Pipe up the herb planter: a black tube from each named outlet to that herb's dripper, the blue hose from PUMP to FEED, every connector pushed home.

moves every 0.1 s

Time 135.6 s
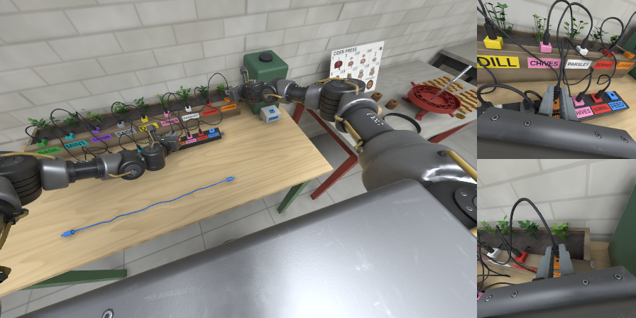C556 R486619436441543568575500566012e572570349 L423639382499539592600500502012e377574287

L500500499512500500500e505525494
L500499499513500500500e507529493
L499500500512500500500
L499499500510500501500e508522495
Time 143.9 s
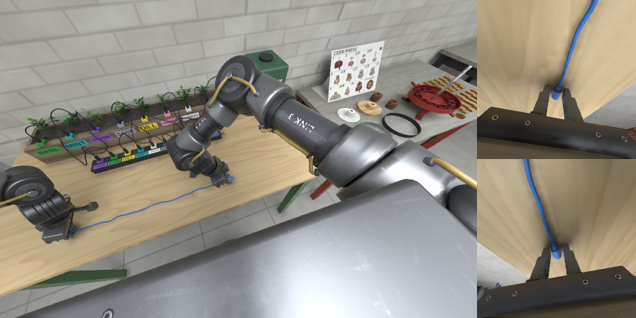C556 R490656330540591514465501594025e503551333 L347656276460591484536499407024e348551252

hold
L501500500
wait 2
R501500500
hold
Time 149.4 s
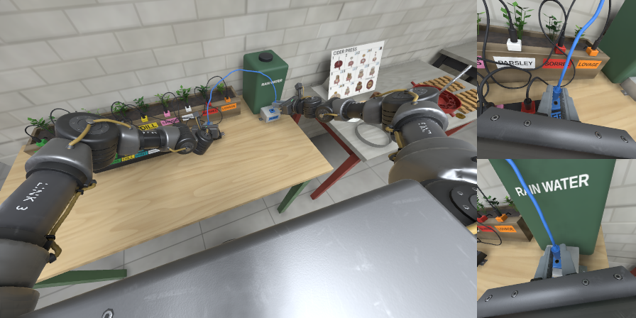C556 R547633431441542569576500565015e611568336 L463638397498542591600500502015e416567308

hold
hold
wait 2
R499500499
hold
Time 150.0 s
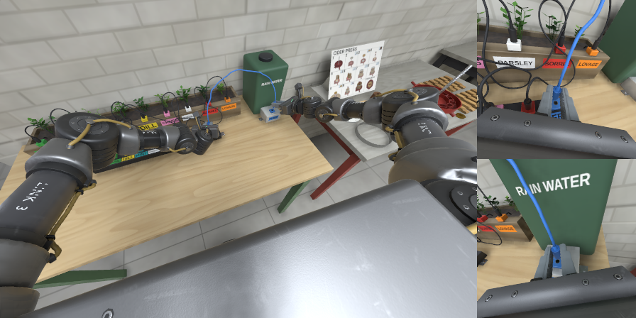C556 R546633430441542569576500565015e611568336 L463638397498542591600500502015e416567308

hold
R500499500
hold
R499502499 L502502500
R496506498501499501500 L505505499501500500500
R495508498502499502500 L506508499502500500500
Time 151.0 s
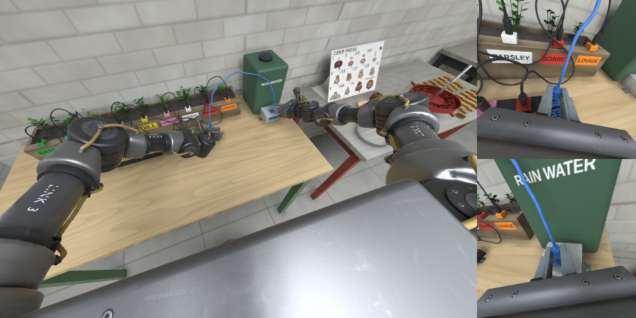C556 R545637430440541569575500566015e609572336 L465642398499541591600500501015e419571309

R501521500496500498500 L500519500496501501500
R501527501495500497500 L501523501495501501500
R501529501494500497500 L501525502494501501500
R501531502494500496500 L501528502493501501500
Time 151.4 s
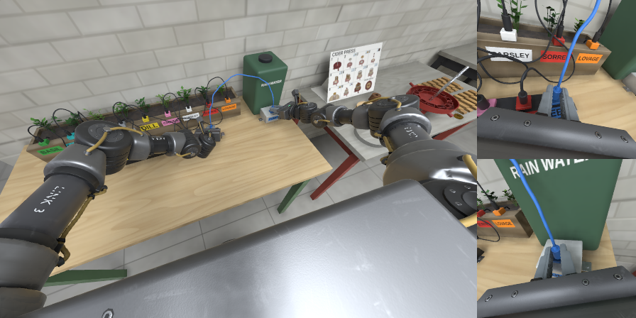C556 R545640433440541569575500566015e606575339 L465643400499541591600500501015e421573311

hold
hold
R502528501
hold
R501521501495499498500 L500517502495501500500
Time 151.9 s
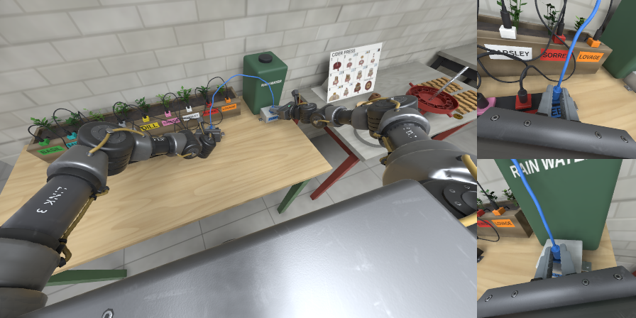C555 R545640433440541569575500566015e606575340 L465644400499541591600500501015e422574311

R500509501498500500500 L500508501498500500500
R500501500500500501500 L499501500500500500500
R499497500501500501500 L499498500501500500500
hold
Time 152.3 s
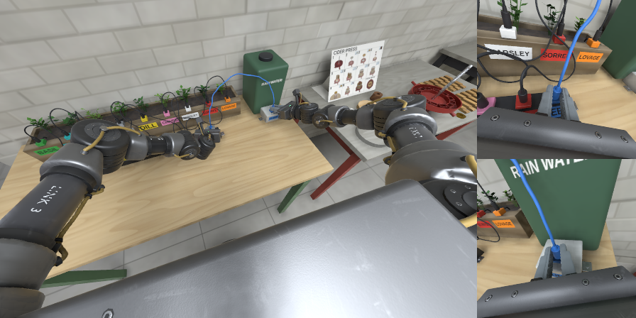C556 R545639429440540569575500566015e609573335 L465644397499541591600500501015e419572308

R500501500500500500500 L500501501499500500500
R500502500499500500500 L500502501
hold
hold
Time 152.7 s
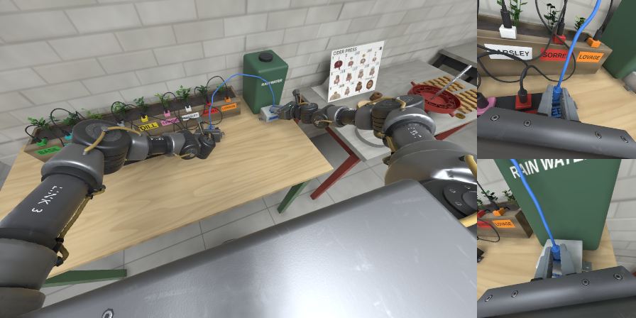C556 R545640430440541569576500565015e608574336 L465644397499541591600500501015e420572308

hold
L500500500
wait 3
R500503500500499499510 L500500501500500500510
hold
hold
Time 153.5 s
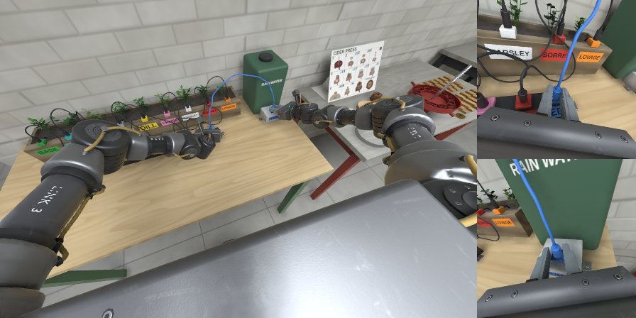C556 R545640430440541569575500566025e608574336 L465644397499542591600500501015e420572308

hold
R503497496 L500499495
R510492488 L500494483
R519484478 L500487470
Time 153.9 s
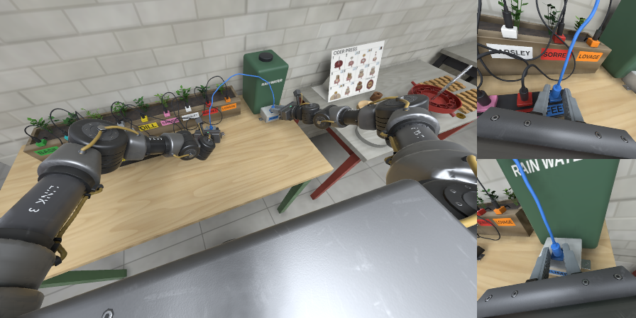C556 R546640428440541568575500566025e611572334 L465644395499542591600500501025e418571308

R527475469 L500477459
R531467464 L501468453
R530461465 L500460454
R525460470 L500459461
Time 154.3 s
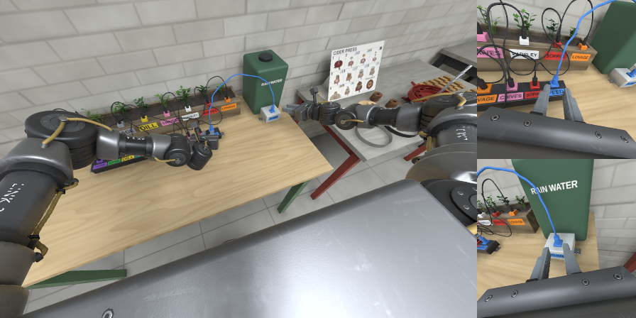C556 R559626414440541569575500566025e629562322 L465631376499542591600500501025e405564306

R518466479 L500466472
R511477487 L500478484
R505489495 L499489494
hold
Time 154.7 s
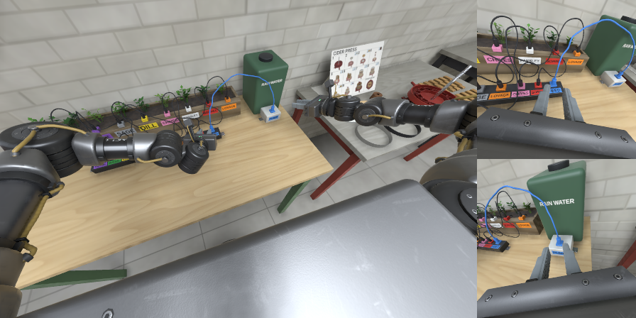C556 R565616408440541569575500566025e637556314 L465620368499542591600500501025e397567302

hold
hold
hold
hold
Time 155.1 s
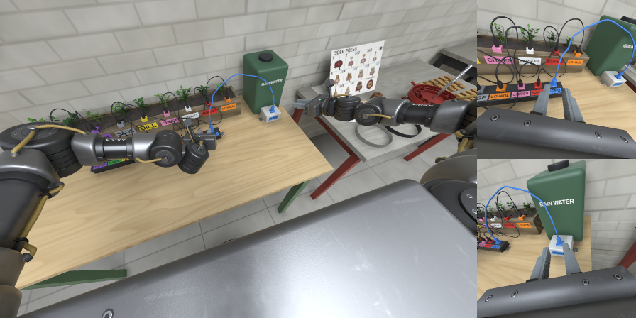C556 R565616407440541568575500566025e637556313 L465620368499542591600500501025e397567302

hold
hold
hold
hold
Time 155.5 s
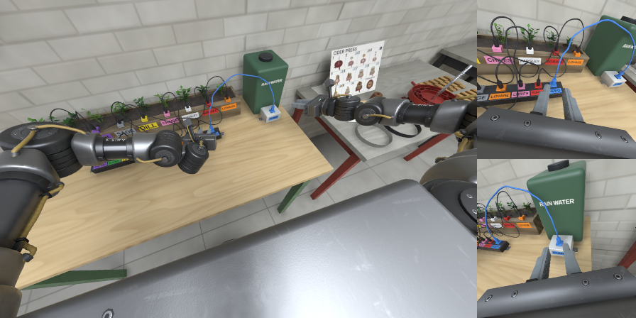C556 R565616407440541568575500566025e637556313 L465620368499542591600500501025e397567302

hold
hold
hold
hold
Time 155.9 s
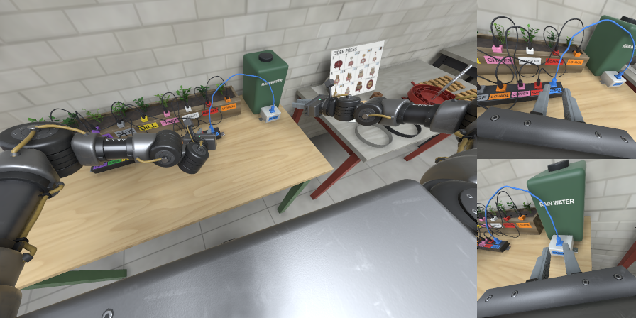C556 R565616408440541568575500566025e637556313 L465620368499541591600500501025e397567302

done
